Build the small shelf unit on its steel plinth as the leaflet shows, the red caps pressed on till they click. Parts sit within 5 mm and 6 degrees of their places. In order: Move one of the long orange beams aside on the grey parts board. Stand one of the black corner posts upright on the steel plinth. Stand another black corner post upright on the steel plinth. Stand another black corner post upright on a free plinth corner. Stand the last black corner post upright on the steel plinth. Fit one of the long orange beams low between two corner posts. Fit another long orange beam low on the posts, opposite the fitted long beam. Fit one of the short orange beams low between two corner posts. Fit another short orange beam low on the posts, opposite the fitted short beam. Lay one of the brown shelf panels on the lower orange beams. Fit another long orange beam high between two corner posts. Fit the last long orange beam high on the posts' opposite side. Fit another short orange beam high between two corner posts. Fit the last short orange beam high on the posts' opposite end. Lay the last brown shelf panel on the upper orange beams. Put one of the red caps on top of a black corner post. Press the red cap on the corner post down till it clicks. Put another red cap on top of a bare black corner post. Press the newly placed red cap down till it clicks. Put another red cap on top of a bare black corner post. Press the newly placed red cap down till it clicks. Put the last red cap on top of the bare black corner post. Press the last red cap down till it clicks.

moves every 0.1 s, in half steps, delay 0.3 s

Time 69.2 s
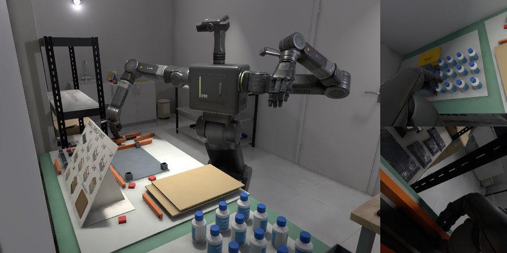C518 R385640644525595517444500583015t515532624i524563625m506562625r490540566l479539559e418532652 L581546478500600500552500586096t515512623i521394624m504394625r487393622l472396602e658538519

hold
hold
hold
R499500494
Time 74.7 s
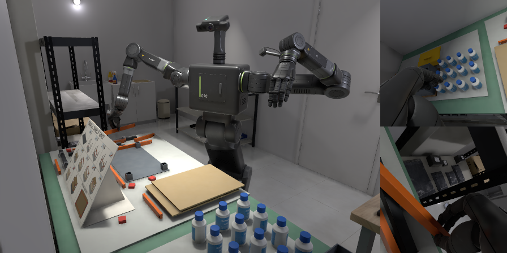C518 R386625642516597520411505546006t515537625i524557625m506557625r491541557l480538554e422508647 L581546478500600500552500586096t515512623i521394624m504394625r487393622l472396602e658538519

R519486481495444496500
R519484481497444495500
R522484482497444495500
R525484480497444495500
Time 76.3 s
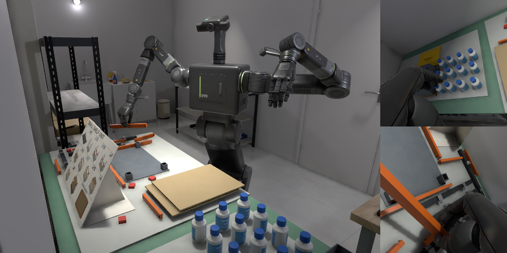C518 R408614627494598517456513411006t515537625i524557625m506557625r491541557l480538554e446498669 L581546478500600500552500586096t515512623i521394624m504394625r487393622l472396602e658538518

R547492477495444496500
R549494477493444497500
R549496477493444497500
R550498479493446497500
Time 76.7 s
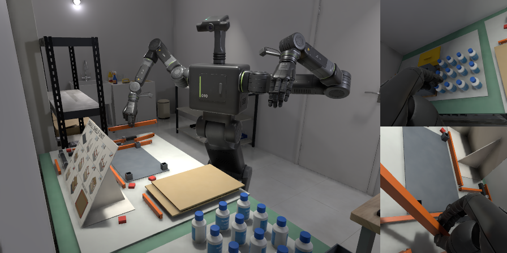C518 R417612622491599511494510401006t515537625i524557625m506557625r491541557l480538554e452502676 L581546478500600500552500586096t515512623i521394624m504394625r487393622l472396602e658538518

R551502481493446497500
R552504482492444498500e495528510
R551506483492444498500e491530508
R552508485492444498500
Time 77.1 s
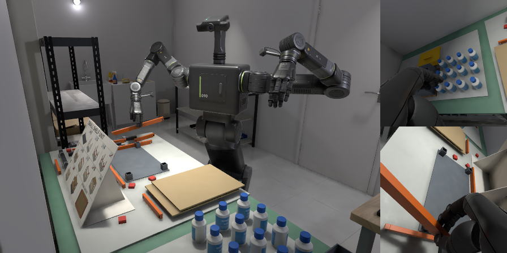C518 R427612618490599502533506406006t515537625i524557625m506557625r491541557l480538554e454507680 L581546478500600500552500586096t515512623i521394624m504394625r487393622l472396602e658538518

R553512487492444498500
R551514488492446498500
R551516488490446499500
R550520491490446499500
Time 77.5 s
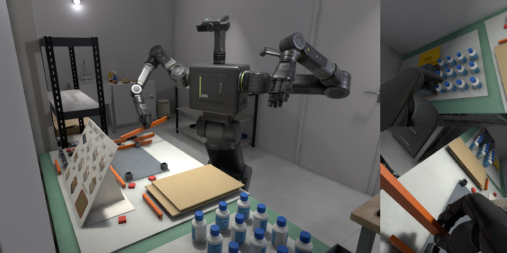C518 R438614615491599493567500426006t515537625i524557625m506557625r491541557l480538554e451512681 L581546478500600500552500586096t515512623i521394624m504394625r487393622l472396602e658538518

R550522493490446499500e467526487
R548524494490444499500e464532482
R545526497491444501500e462530479
R544530499491446501500
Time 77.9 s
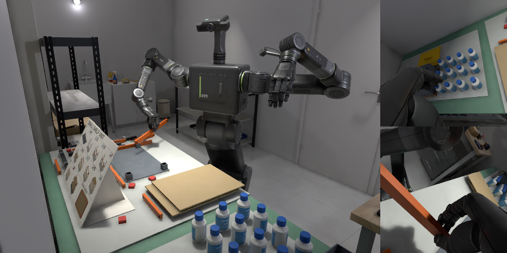C518 R449618613496599483590496456006t515537625i524557625m506557625r491541557l480538554e445516679 L581546478500600500552500586096t515512623i521394624m504394625r487393622l472396602e658538518

R539530500491446501500
R535532500491444501500
R531532500491444501500
R526532501491446501500
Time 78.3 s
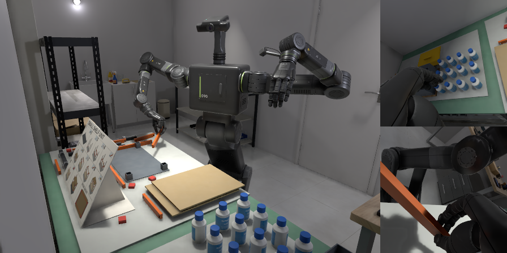C518 R458624612504597476600495494006t515537625i524557625m506557625r491541557l480538554e437522675 L581546478500600500552500586096t515512623i521394624m504394625r487393622l472396602e658538518

R519528500492450502500
R512524500495458503500
R507516500497466502500
R504512500497474502500
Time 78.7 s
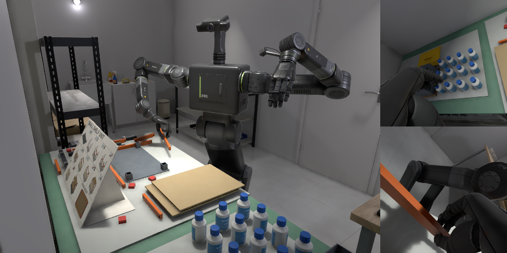C518 R465631613513595473594496533006t515537625i524557625m506557625r491541557l480538554e428530668 L581546478500600500552500586096t515512623i521394624m504394625r487393622l472396602e658538518

R502506499499482503500
R499504498499488503500
hold
R499500498500498500500
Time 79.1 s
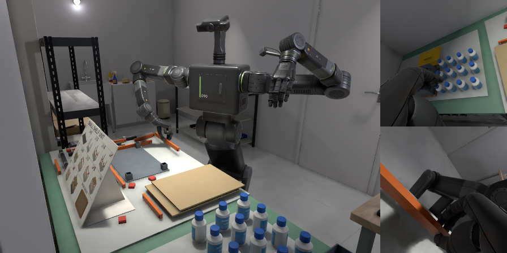C518 R466634613517595473585499552006t515537625i524557625m506557625r491541557l480538554e424535663 L581546478500600500552500586096t515512623i521394624m504394625r487393622l472396602e658538518

R499498498
hold
hold
R499506498
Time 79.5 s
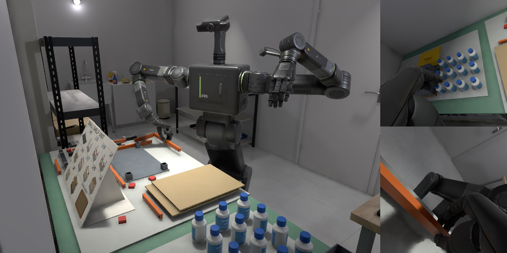C518 R467635613518595474582500557006t515537625i524557625m506557625r491541557l480538554e423537662 L581546478500600500552500586096t515512623i521394624m504394625r487393622l472396602e658538518

R500514500
R500520500
R500518500499498498500
R500518500
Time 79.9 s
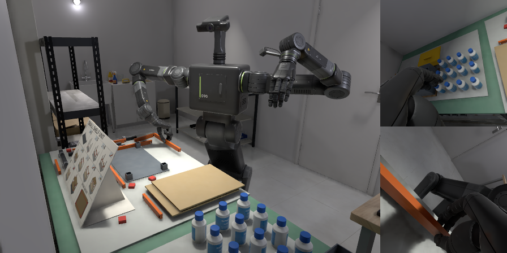C518 R467636613518595474582500557006t515537625i524557625m506557625r491541557l480538554e423537661 L581546478500600500552500586096t515512623i521394624m504394625r487393622l472396602e658538518

R498516501
R499510498
hold
hold
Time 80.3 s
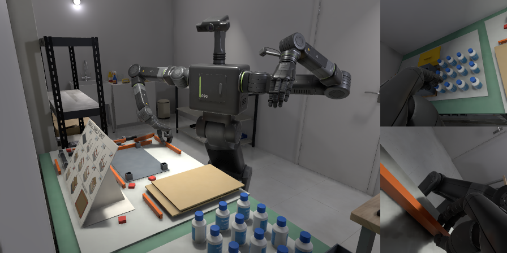C518 R467640613518595474582500557006t515537625i524557625m506557625r491541557l480538554e421539659 L581546478500600500552500586096t515512623i521394624m504394625r487393622l472396602e658538518

R499500498t501516495i499493498m499493497l499500500
Rt500505498i500497499m500497499l499500500
Rt500499500i500501500m500501500l501500500
Rt500499500m500501500l501500500
Rt500499500i500502500m500502500
Rt500498500i500502500m500502500
Rt500494500i500506500m500506500r500500501l500500501
Rt500489500i500511500m500511500r500498503l500500502
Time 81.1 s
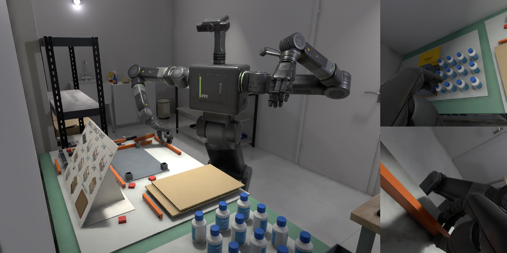C518 R467641613519595474582500557008t515535625i524559625m506558625r491541557l479538554e421540659 L581546478500600500552500586096t515512623i521394624m504394625r487393622l472396602e658538518

Rt500485500i500515500m500515500r500499505l500501504
Rt500486500i500514500m500513500
Ri500508500l500501503
Rm500504500r500500502
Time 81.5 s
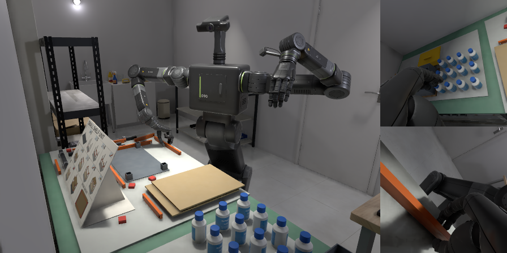C518 R467641613519595474582500557026t515527625i524567625m506567625r491539559l479538555e421540659 L581546478500600500552500586096t515512623i521394624m504394625r487393622l472396602e658538518

Rr500500502
hold
R499498498r499500502
R497486502
R494474506
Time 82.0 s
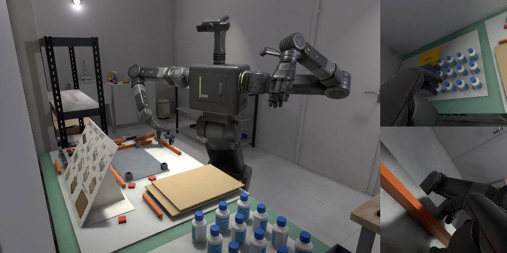C518 R467641613519595474582500557048t515515625i524578625m506578625r491540564l478539559e421540659 L581546478500600500552500586096t515512623i521394624m504394625r487393622l472396602e658538518

R492468507r500501501
R490466506500502500500
R468458501502512499500
R441452496503524498500e533468536
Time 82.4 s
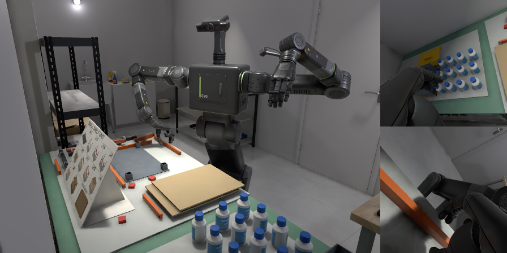C518 R466638614518595474582500557048t515515625i524578625m506579625r490539565l478539559e422538660 L581546478500600500552500586096t515512623i521394624m504394625r487393622l472396602e658538518

R415456486503538498500
R399464476500546500500
R389470471498552504500
R387476468496554505500
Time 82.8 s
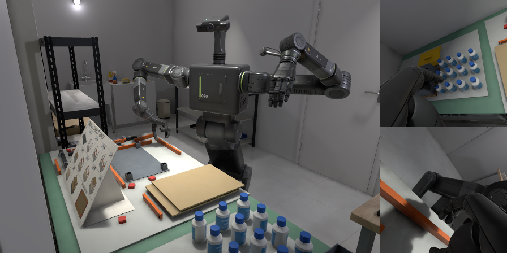C518 R458629614516595473588498548048t515515625i524578625m506579625r490540566l478539559e427531666 L581546478500600500552500586096t515512623i521394624m504394625r487393622l472396602e658538518

R389482467493554504500
R388484465493554504500
R388488465493556504500
R388490462493556504500e493518497
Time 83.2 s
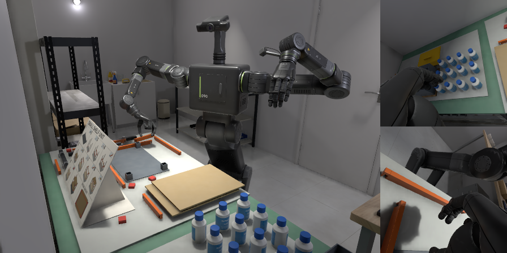C518 R436623608504595468599500514048t515515625i524578625m506579625r490540566l478539559e431528671 L581546478500600500552500586096t515512623i521394624m504394625r487393622l472396602e658538518

R390494461493556504500
R389496459492556502500
R390500461494554501500
R389502459496554500500
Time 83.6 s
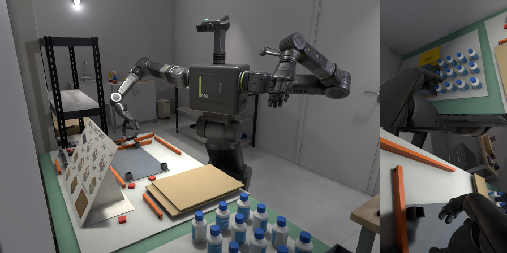C518 R412621601489593465597502475048t515515625i524578625m506579625r490540566l478539559e431530670 L581546478500600500552500586096t515512623i521394624m504394625r487393622l472396602e658538518

R391504458496554500500
R390510457497552499500
R394522459503548493500
R405532462508544490500
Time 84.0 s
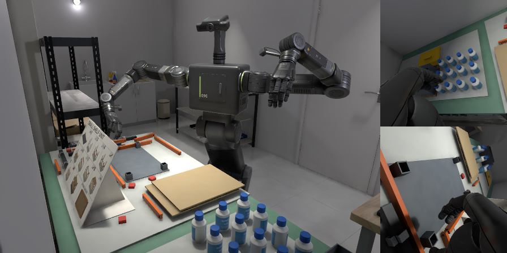C518 R389621594476592468580501440048t515515625i524578625m506579625r490540566l478539559e426535666 L581546478500600500552500586096t515512623i521394624m504394625r487393622l472396602e658538519

R442526477508528493500
R478512490
hold
R504498500501500502500
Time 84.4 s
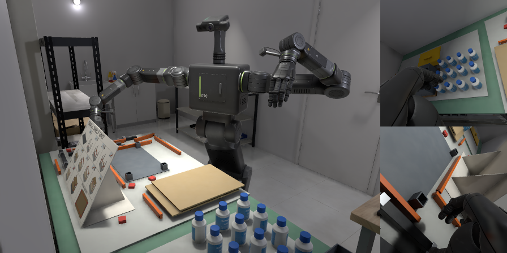C518 R370625587472593478559499419048t515515625i524578625m506579625r490540566l478539559e419542656 L581546478500600500552500586096t515512623i521394624m504394625r487393622l472396602e658538519

hold
hold
R502536496t500506500i500495500m500495500
R503570498503500501500
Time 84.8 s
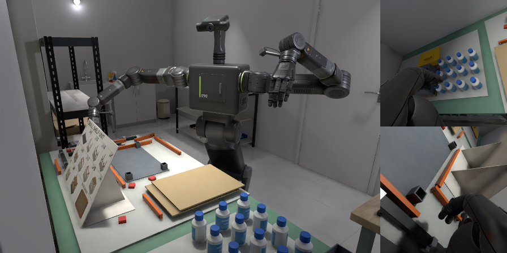C518 R367626586471594481555500416048t515515625i524578625m506579625r490540566l478539559e418543654 L581546478500600500552500586096t515512623i521394624m504394625r487393622l472396602e658538519

R503574498i500495500m500495500
R502550499t500506500i500495500m500495500
R502530499i500495500m500495500
R502518499t500506500i500495500m500495500
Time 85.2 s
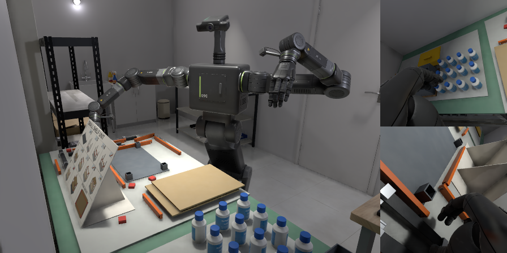C518 R368635586471594482555500416039t515520625i524574625m506574625r490540566l478539559e417545651 L581546478500600500552500586096t515512623i521394624m504394625r487393622l472396602e658538519

Rt500506500i500495500m500495500
Rt500506499i500495500m500495500
R500502500t500506500i500494500m500495500
Rt500501500i500494500m500495500
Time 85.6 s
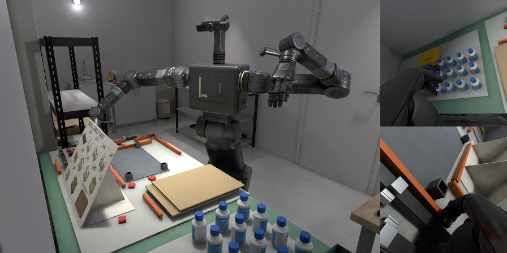C518 R368641586471594482555500416027t515526625i524568625m506568625r490540566l478539559e416548648 L581546478500600500552500586096t515512623i521394624m504394625r487393622l472396602e658538519

Ri500494500m500495500
Ri500493500m500499500
Rt501506499i499497499m500498499
Rt501515496i499495498m500496498r500500498l501500499
